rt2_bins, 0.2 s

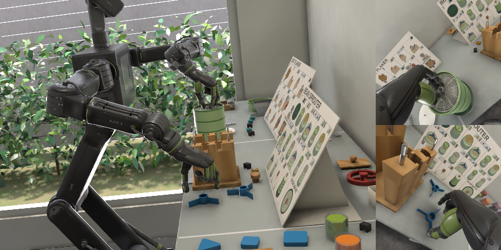R 387 -600 51, 0 1 -100, 100 3 0, 49, tips 16 1 125, 15 87 126, 7 44 75, -10 41 66, -21 39 60. L 409 -123 176, -1 1 -100, -98 18 1, 10, tips 14 -33 124, 24 -57 125, 6 -58 126, -10 -43 56, -22 -41 51. Base. Camera 487 -1898 583, -9 96 -26, 99 6 -13

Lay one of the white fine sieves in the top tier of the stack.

0 128 128 123 128 128 128 164 128 134 128 128 124 128 128 128 128 128 128 128 128 128 128 128 128 118 128 128 128 255 128 128 128 128 128 128 128 128 128 128 128 128 128 128 128 128 128 128
